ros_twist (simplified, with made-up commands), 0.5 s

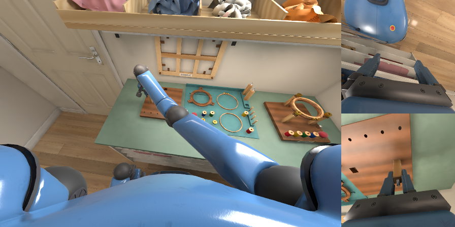R 648 147 928, 17 -3 -98, 15 99 0, 23. L 161 212 737, 0 0 -100, 0 100 0, 94. Base. Camera 100 0 1525, 55 0 -84, 0 -100 0

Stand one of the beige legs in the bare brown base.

right_twist: {linear: {x: 0.000, y: 0.000, z: 0.002}, angular: {x: 0.00, y: 0.00, z: 0.00}}
right_gripper: {position: 0.040}
left_twist: {linear: {x: 0.000, y: 0.000, z: 0.000}, angular: {x: 0.00, y: 0.00, z: 0.00}}
left_gripper: {position: 0.094}
cmd_vel: {linear: {x: 0.000, y: 0.000}, angular: {z: 0.000}}
